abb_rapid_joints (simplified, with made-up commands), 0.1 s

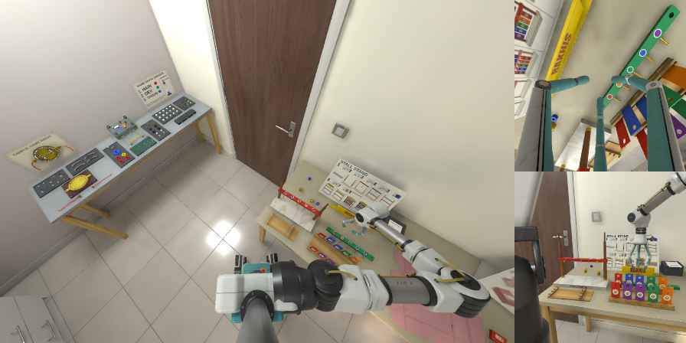R joints 62 99 -97 113 79 -57 -125, 304 -600 92, 0 0 -100, -79 62 0, 50, tips 0 -32 199, 27 16 199, -27 16 199. Torso joints 467. Base. Camera 44 -15 1198, 53 -1 -85, -3 -100 -1
MoveAbsJ [62.2,99.0,-96.8,113.2,79.2,-56.8,-124.7], v10, fine, tool0;
g_MoveTo 50.1;
Set_thumb [0.0,-31.5,199.5];
Set_index [27.0,16.0,199.4];
Set_middle [-27.1,15.7,199.4];
Set_torso [466.9];
Set_base [0.0,0.0,0.0];

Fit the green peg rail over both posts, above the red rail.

MoveAbsJ [61.4,104.0,-104.7,116.5,74.9,-49.2,-123.6], v400, fine, tool0;
g_MoveTo 49.8;
Set_thumb [0.0,-31.5,199.3];
Set_index [27.2,16.0,199.3];
Set_middle [-27.0,15.3,199.3];
Set_torso [468.8];
Set_base [-0.1,-0.1,0.0];
